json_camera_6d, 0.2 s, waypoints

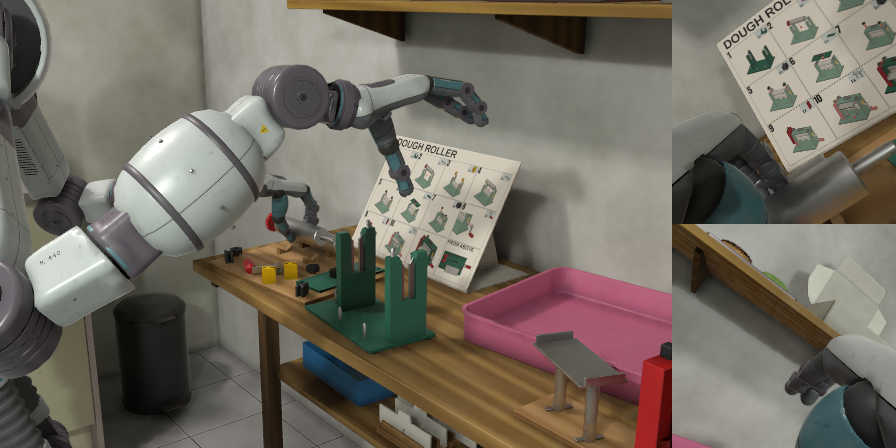R 147 -107 1176, 60 65 47, 69 -72 10, 119, tips 21 -14 152, 30 130 154, 6 130 155. L -87 14 1925, 21 87 45, -73 45 -52, 36, tips 21 -32 153, 29 -88 155, 5 -89 154. Camera 1433, -1 -96 -28
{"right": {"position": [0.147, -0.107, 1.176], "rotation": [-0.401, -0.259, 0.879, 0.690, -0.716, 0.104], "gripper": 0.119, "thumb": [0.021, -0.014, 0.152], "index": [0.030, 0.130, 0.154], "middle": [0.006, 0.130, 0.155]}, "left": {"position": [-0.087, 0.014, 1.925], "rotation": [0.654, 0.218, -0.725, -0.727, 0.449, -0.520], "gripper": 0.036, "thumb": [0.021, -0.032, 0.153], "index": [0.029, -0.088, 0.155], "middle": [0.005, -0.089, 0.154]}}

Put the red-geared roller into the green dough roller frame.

{"right": {"position": [0.147, -0.105, 1.175], "rotation": [-0.399, -0.261, 0.879, 0.690, -0.716, 0.101], "gripper": 0.119, "thumb": [0.021, -0.014, 0.152], "index": [0.030, 0.130, 0.154], "middle": [0.006, 0.130, 0.155]}, "left": {"position": [-0.064, -0.009, 1.876], "rotation": [0.637, 0.220, -0.739, -0.733, 0.469, -0.493], "gripper": 0.021, "thumb": [0.025, -0.065, 0.142], "index": [0.029, -0.065, 0.148], "middle": [0.006, -0.079, 0.151]}}
